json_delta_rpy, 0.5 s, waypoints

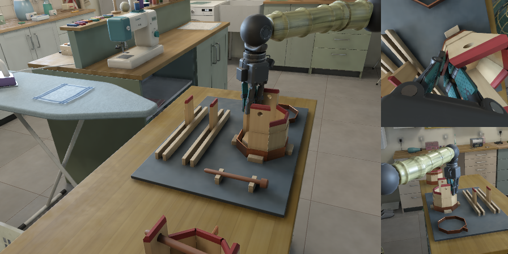R 737 -341 126, 1 0 -100, -60 80 0, 9. Camera 670 530 532, 26 -84 -48, -96 -27 -5

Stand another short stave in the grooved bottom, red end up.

{"arm": {"position": {"x": 0.0, "y": -0.1, "z": -2.5}, "rotation": {"roll": 0.1, "pitch": 0.1, "yaw": 0.1}, "grip": 0.27}}
